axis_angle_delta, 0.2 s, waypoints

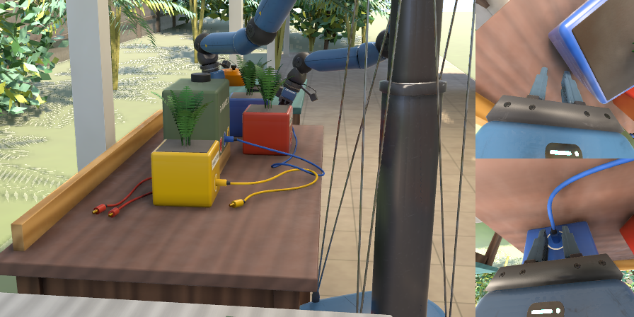R 476 160 873, 19 36 -91, -91 42 -3, 30. L 574 345 919, -9 -18 -98, -94 -32 14, 30. Base. Camera -1690 1073 1361, 91 -32 -26, -34 -94 -1

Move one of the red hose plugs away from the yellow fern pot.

right position: -0.3 -0.8 2.4; rotation: 0.52 -0.17 -0.84 0.9
left position: 0.4 1.5 2.0; rotation: 0.06 0.19 0.98 2.6
base: 0.0 0.0 0.0
